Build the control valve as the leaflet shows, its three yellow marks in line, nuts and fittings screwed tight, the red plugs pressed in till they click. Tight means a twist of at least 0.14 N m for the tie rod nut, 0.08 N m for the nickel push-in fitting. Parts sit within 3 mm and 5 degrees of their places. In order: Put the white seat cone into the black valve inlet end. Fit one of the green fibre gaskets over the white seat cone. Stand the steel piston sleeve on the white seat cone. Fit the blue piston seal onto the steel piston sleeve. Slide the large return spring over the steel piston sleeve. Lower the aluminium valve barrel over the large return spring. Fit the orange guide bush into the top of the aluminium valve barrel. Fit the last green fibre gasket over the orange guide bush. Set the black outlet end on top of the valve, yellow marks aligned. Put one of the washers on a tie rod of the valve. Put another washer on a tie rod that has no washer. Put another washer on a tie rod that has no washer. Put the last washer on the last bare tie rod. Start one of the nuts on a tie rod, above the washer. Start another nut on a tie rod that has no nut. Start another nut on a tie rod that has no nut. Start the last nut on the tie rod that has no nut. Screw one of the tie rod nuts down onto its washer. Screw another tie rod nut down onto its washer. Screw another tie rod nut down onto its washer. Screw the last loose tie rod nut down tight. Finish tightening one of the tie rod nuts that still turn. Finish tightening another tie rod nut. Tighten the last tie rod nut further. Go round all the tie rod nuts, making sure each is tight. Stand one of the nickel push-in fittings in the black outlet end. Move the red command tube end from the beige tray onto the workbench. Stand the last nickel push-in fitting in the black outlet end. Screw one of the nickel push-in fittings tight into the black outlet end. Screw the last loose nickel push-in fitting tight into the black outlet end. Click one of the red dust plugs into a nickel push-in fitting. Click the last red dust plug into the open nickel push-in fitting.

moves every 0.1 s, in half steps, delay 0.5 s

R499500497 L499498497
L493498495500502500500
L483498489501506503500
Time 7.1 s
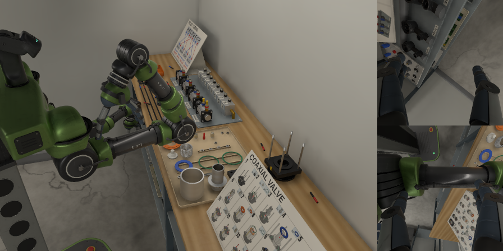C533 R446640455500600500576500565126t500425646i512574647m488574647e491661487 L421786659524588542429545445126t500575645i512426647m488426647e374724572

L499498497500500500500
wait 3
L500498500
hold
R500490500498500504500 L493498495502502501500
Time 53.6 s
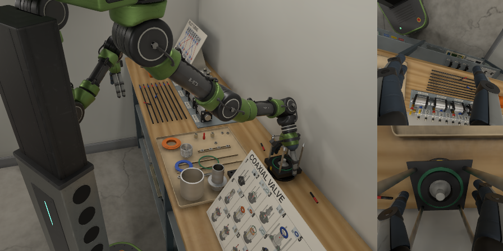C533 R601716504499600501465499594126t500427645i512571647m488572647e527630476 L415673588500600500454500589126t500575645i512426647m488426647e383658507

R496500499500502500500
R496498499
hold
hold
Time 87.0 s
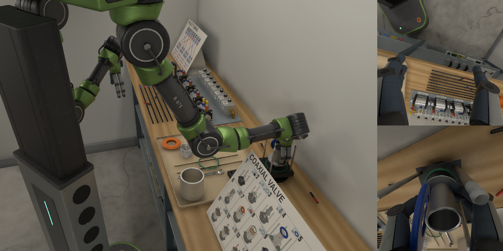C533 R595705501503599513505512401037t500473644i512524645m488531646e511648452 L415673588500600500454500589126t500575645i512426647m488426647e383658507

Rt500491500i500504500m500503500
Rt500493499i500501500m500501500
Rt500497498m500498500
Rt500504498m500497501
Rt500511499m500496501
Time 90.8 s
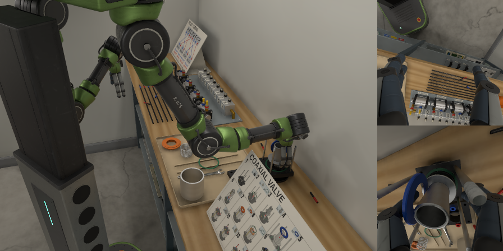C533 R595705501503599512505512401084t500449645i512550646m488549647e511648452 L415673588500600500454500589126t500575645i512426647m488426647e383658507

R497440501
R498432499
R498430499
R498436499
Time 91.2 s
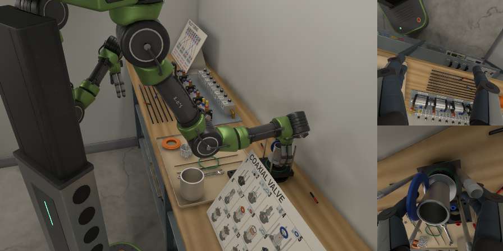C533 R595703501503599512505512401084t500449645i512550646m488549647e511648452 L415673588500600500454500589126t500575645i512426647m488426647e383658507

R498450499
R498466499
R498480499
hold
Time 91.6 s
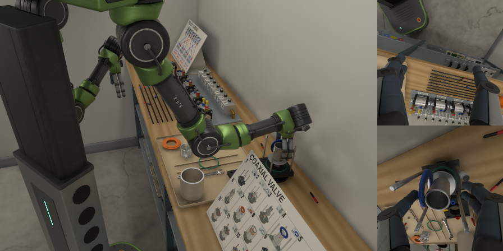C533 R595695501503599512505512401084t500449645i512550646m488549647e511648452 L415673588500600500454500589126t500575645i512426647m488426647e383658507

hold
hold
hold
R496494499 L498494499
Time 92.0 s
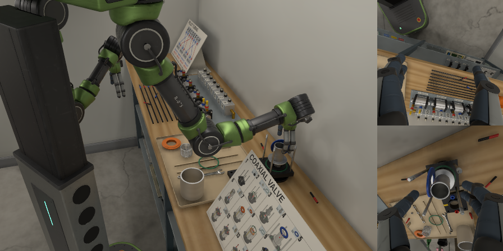C533 R595687501503599512505512401084t500449645i512550646m488549647e512647452 L415673588500600500454500589126t500575645i512426647m488426647e383658507

R496480499e502482501 L498482499e501482503
R498462499e502464501 L498462499e501464503
R498446499e502448501 L496448499e501448503
R498440499e502442501 L496442499e501442503
R496446499e500444500 L496448499e500444500
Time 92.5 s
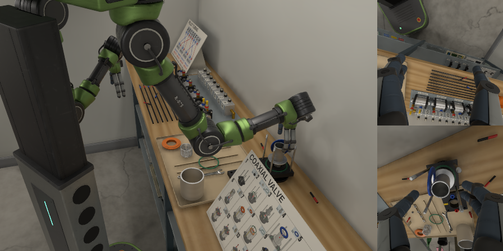C533 R595686501503599512505512401084t500449645i512550646m488549647e512647452 L415673588500600500454500589126t500575645i512426647m488426647e383658507

R496462499e500458500 L498464499e500458500
L498480499
hold
hold
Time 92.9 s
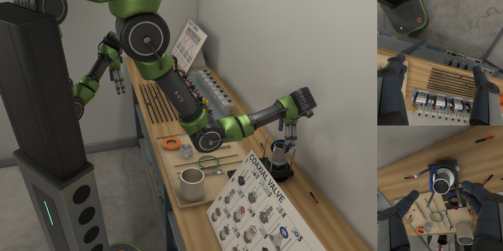C533 R595680501503599512505512401084t500449645i512550646m488549647e512643452 L415667588500600500454500589126t500575645i512426647m488426647e383654507

R498496499
hold
hold
R497498501500490496500t500506500i500494500m500495500
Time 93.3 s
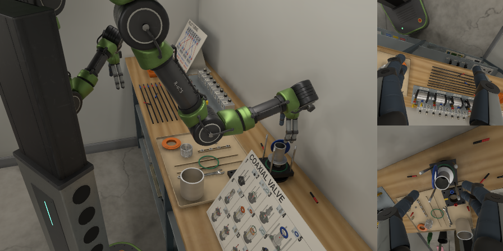C533 R595675501503599512505512401084t500449645i512550646m488549647e512636452 L415662588500600500454500589126t500575645i512426647m488426647e383647507

R497500501499476491500t500512500i500488500m500489500
R494502504498452482500t500512500i500488500m500489500
R493506506496432475500t500512500i500488500m500489500
R493506508494416470500t500512500i500488500m500488500
R493506508492408465500t500512500i500488500m500488500
R493506508487408459500t500512500i500488500m500488500
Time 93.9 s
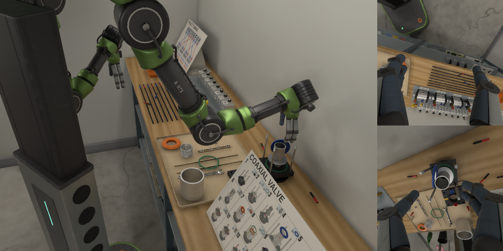C533 R595675501503599512506512401082t500450645i512549646m488549647e512636452 L415662588500600500454500589126t500575645i512426647m488426647e383647507

R491506507486408452500t500512500i500488500m500487500
R489506507483412449500t500505500i500496500m500495500
R489504507480412446500t500508498i500494499m500493498
R490504509473416445500t500503500i500497500m500496499
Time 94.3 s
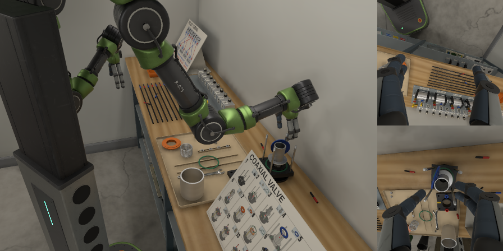C533 R594676502509599512530509405057t500463645i512536647m488537647e513635453 L415662588500600500454500589126t500575645i512426647m488426647e383647507

R490504509469418446500t500506498i500495498m500494498
R490504509464420446500t500515494i500488496m500487496
R491506507460422447500t500501500i500498500m500499500
R493504508455422449500t500508497i500493498m500494498
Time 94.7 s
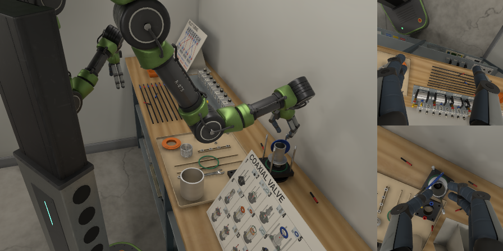C533 R594677503527595515575489435027t500478645i512522647m488522647e512636454 L415662588500600500454500589126t500575645i512426647m488426647e383647507

R493504508449424453500t500493504i500504503m500505503
R493504508444424462500t500501500i500499500m500498500
R493504508439424469500t500493503i500504502m500504502
R495504509436426476500
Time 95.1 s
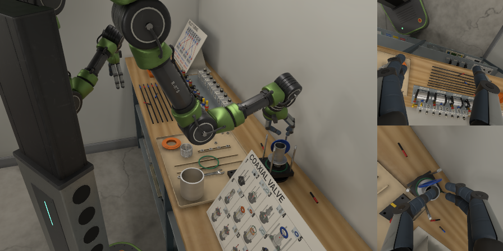C533 R593678505547587518587458476013t500485643i512516645m488515645e505639455 L415662588500600500454500589126t500575645i512426647m488426647e383647507

R495504509433426484500
R497502508434426499500
R497500508433428514500
R499496508435428525500
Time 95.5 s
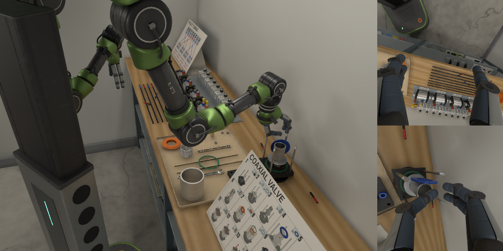C533 R593679506560577519573437524010t500487644i512514646m488514646e499641456 L415662588500600500454500589126t500575645i512426647m488426647e383647507

R499498508441430534500
R500504506450438537500
R500510504461450537500
R499520502473466533500
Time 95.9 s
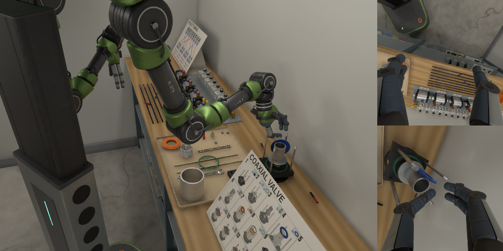C533 R593679507562577518551443565016t500483645i512516646m488516646e498640460 L415662588500600500454500589126t500575645i512426647m488426647e383647507

R500526500483482528500
R500526500490492522500
R499520497494498515500
R498512499
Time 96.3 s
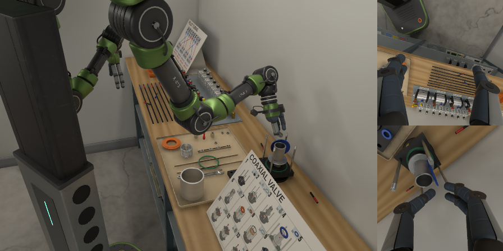C533 R592680509543590510522479595017t500482645i512516646m488516646e505636467 L415662588500600500454500589126t500575645i512426647m488426647e383647507

hold
hold
hold
hold
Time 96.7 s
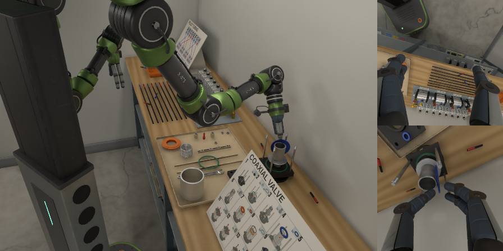C533 R592684509526596504510494599017t500482645i512516646m488516646e511631471 L415662588500600500454500589126t500575645i512426647m488426647e383647507

hold
hold
hold
hold
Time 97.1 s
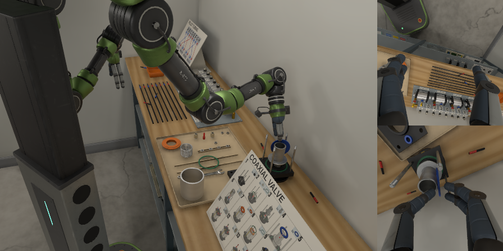C533 R592686509523597503510495599017t500482645i512516646m488516646e513630472 L415662588500600500454500589126t500575645i512426647m488426647e383647507

R499500497499500502500
R501502498
R503504497496500505500
R503506497496502505500
R505508498493502506500
R505508498493502508500
R505510498493502508500
R505510498493502508500
R503510497
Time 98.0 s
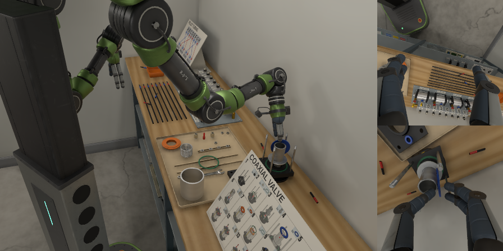C533 R592686509522598502510496599017t500482645i512516646m488516646e513630473 L415662588500600500454500589126t500575645i512426647m488426647e383647507

R503510499
R501510498
R499508497499500502500
R499506497
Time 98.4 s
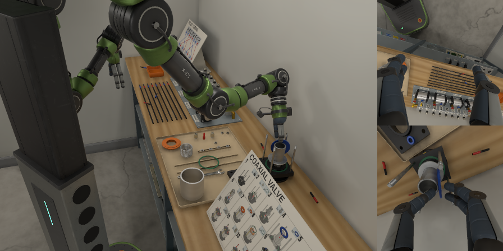C533 R594688509518598498511500599017t500482645i512516646m488516646e517627475 L415662588500600500454500589126t500575645i512426647m488426647e383647507

R498504499
hold
hold
hold
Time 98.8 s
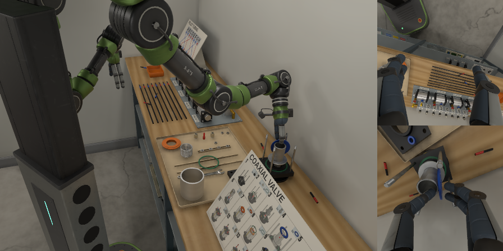C533 R594689509516599496511502599017t500482645i512516646m488516646e519624476 L415662588500600500454500589126t500575645i512426647m488426647e383647507

hold
hold
hold
hold
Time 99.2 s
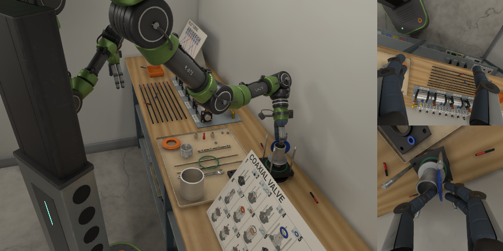C533 R594691509515599496511503599017t500482645i512516646m488516646e520624477 L415662588500600500454500589126t500575645i512426647m488426647e383647507

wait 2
Rt500504500i500496500m500496500
hold
Rt500504500i500495500m500496500
R497496497t500504500i500495500m500496500
Rt500504500i500495500m500496500
Rt500505500i500495500m500496500
R498498499t500499500i500495500m500495500
Rt500499500i500500499m500495500
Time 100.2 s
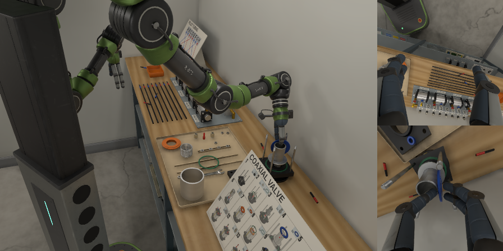C533 R594691509515599496511503599012t500485645i512514646m488514646e520624477 L415662588500600500454500589126t500575645i512426647m488426647e383647507

Rt500503499i500497499m500499500
Rt500509497i500496498m500498499
Rt500512495i500492497m500496497
Rm500495497
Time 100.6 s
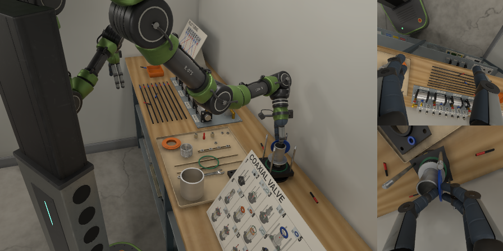C533 R594691509515599496511503599004t500489646i512509647m488510647e520624477 L415662588500600500454500589126t500575645i512426647m488426647e383647507

Rt500509496i500491497m500493497
hold
hold
hold
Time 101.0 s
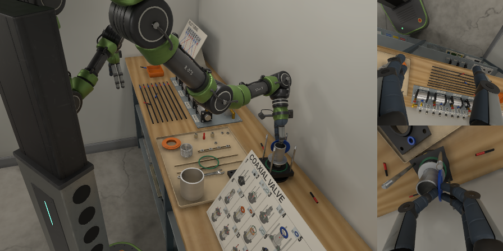C533 R594691509515599496511503599002t500490645i512509647m488508647e520624477 L415662588500600500454500589126t500575645i512426647m488426647e383647507

hold
R499496497
R498494499501500498500
R498490499503500497500
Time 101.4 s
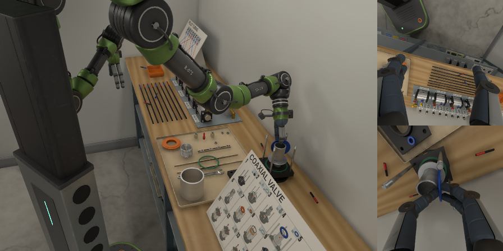C533 R594691509515599496512503599000t500491645i512509647m488508646e520624477 L415662588500600500454500589126t500575645i512426647m488426647e383647507

R498486499
R496484499505500498500
R496486499503500497500
R496488499
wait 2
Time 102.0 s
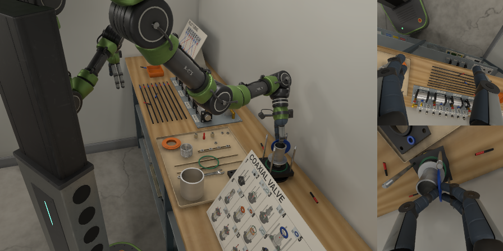C533 R594690509516599496512502599000t500491645i512508647m488508646e519624477 L415662588500600500454500589126t500575645i512426647m488426647e383647507

hold
hold
hold
hold
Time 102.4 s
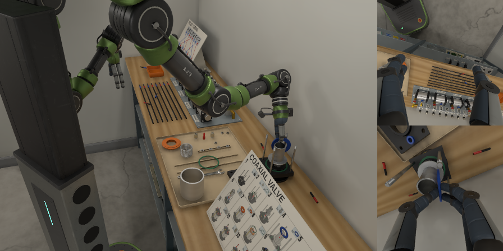C533 R594688509517599498512500599000t500491645i512508647m488508646e518626475 L415662588500600500454500589126t500575645i512426647m488426647e383647507

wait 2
R498492499503500497500
R496486499505500493500
R494476498506500489500
R491466497508500484500
R488458498511500481500
R488452498513500477500
R488448498517500472500
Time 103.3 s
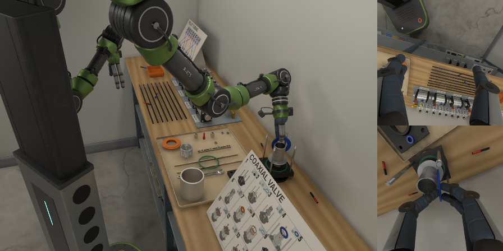C533 R594687509518598499512499599000t500491645i512508647m488508646e518626475 L415662588500600500454500589126t500575645i512426647m488426647e383647507

R487442495519500466500t500507498i500491496m500492497
R483436494522500459500
R477434494525502456500
R460442500529510455500
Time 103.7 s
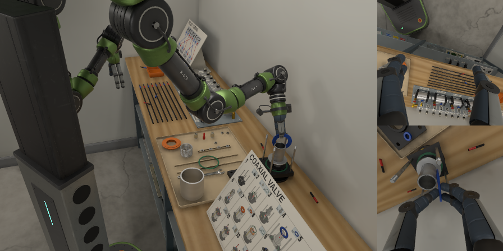C533 R594684509524597502511495599000t500491645i512508647m488508646e513630472 L415662588500600500454500589126t500575645i512426647m488426647e383647507

R441458510532518459500
R414482526538532465500
R392506539545542472500
R379526545550548480500
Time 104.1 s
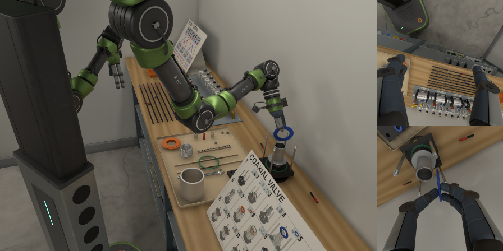C533 R592674509542590513509482598000t500490645i512508647m488508647e505636467 L415662588500600500454500589126t500575645i512426647m488426647e383647507

R377544544554550486500
R387566535556550493500
R397586526556548499500
R406604517554546503500
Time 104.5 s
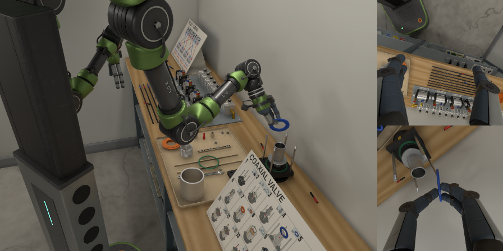C533 R584668511562575521513463592000t500490645i512508647m488508647e492642459 L415662588500600500454500589126t500575645i512426647m488426647e383647507

R412616512555544507500
R416622509555542507500
R420624509554540509500
R427620507548534507500
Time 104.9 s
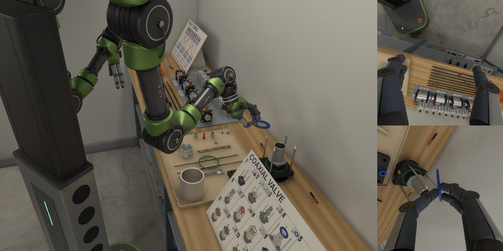C533 R566674519574563523531438572000t500490645i512508647m488508647e480645452 L414662588500600500454500589126t500575645i512426647m488426647e383647507

R441612504541528504500
R457600501530518498500
R475588499518510496500
R486570497510504495500
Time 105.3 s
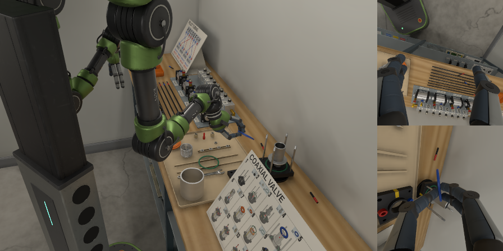C533 R552692521578559522546422542000t500490645i512508647m488508647e473647443 L415662588500600500454500589126t500575645i512426647m488426647e383647507

R492552497
R496534499503500497500
R499520497
R499510497
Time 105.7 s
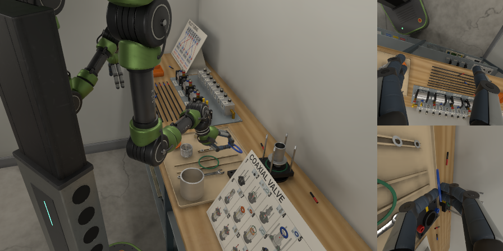C533 R544709522581555522552416518000t500490645i512508647m488508647e469647438 L414662588500600500454500589126t500575645i512426647m488426647e383647507

hold
hold
hold
hold
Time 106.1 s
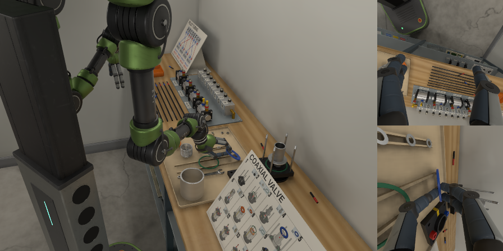C533 R543717522582553523551415515000t500490645i512508647m488508647e470647438 L415662588500600500454500589126t500575645i512426647m488426647e383647507

hold
hold
R501500498
hold
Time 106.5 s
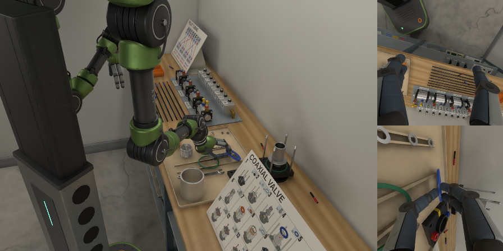C533 R543718522582552523550415514000t500490645i512508647m488508647e470647438 L415662588500600500454500589126t500575645i512426647m488426647e383647507

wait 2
Rt500506497i500494497m500495497
Rt500502499i500498499m500498499
Rt500499500i500501500m500501500
Rt500498500i500502500m500502500
Rt500497500i500503500m500503500
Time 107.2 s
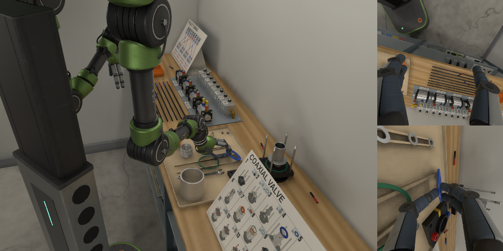C533 R543718522582552523550415515000t500490645i512508647m488508647e470647438 L415662588500600500454500589126t500575645i512426647m488426647e383647507

Rt500496500i500504500m500504500
Rt500496500i500505500m500505500
hold
Rm500502500
hold
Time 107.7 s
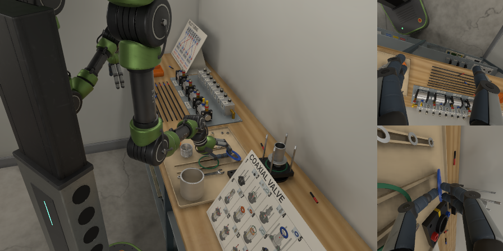C533 R543718522582552523550415515004t500488646i512510647m488510647e470647438 L415662588500600500454500589126t500575645i512426647m488426647e383647507

hold
hold
hold
R498498499
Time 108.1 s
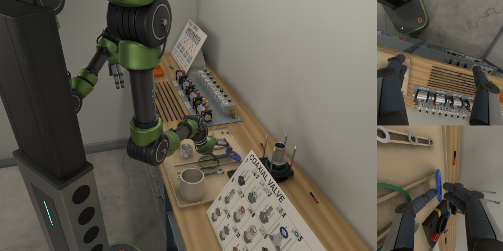C533 R543718522582552523550415515012t500484646i512514647m488514646e470647438 L415662588500600500454500589126t500575645i512426647m488426647e383647507

R496498499
R491498497
R487498495
R483498494
R483498494
R481498493
R481496493
R481492493
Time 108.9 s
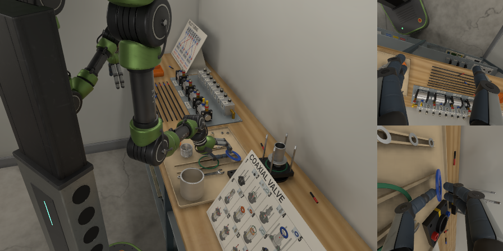C533 R542718522582552523550415515014t500484646i512515647m488514646e470647438 L415662588500600500454500589126t500575645i512426647m488426647e383647507

R481486493t500501500
R481478493
R481474493
R485474494
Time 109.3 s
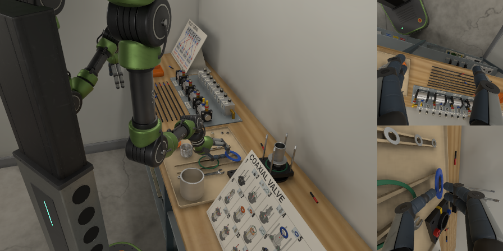C533 R540718521582552523550415515014t500484646i512515647m488514646e469647436 L415662588500600500454500589126t500575645i512426647m488426647e383647507

R489478496
hold
hold
hold
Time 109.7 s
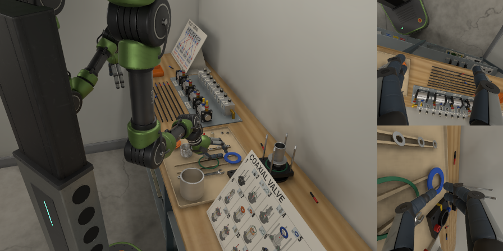C533 R537716520582552523550415515013t500485646i512515647m488514646e468647434 L415662588500600500454500589126t500575645i512426647m488426647e383647507

hold
hold
R503494499505504508500t500492500i500508500m500508500
R506490500511510517500t500483500i500516500m500517500
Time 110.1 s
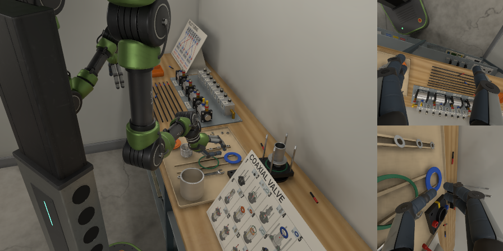C533 R535713520582552523550415515013t500485646i512515647m488514646e467646432 L415662588500600500454500589126t500575645i512426647m488426647e383647507

R514482503520520533500t500476500i500524500m500524500
R522476504527530548500t500473500i500527500m500527500
R528470506534542559500t500476500i500525500m500525500
R531468507533550566500
R533472510533554567500i500509499
R533480510528558568500
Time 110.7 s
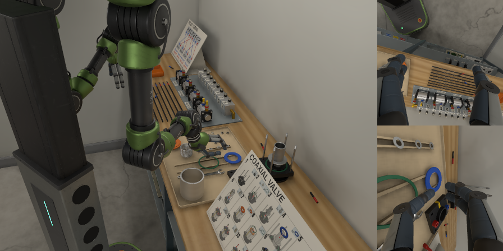C533 R535712520581554523553416512026t500478646i512521647m488521647e467646432 L415662588500600500454500589126t500575645i512426647m488426647e383647507

R533488510524562567500
R533496508519566565500
R533504508513568562500
R533510508509570563500
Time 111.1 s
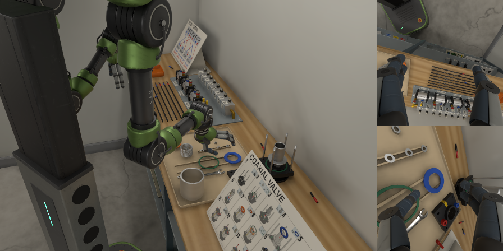C533 R539709521567572518574434488084t500449646i512550647m488550647e468647436 L415662588500600500454500589126t500575645i512426647m488426647e383647507

R531516507503570561500
R530518507499568555500
R524516505497556544500
R518512504496542533500
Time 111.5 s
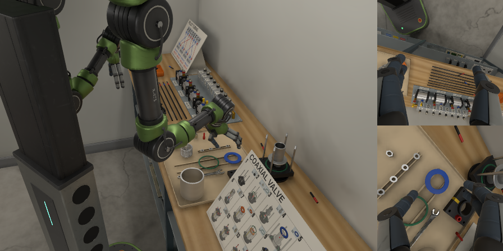C533 R543707522543590512583467455089t500446646i512553647m488553647e475647445 L415662588500600500454500589126t500575645i512426647m488426647e383647507

R510508502497526520500
hold
hold
hold
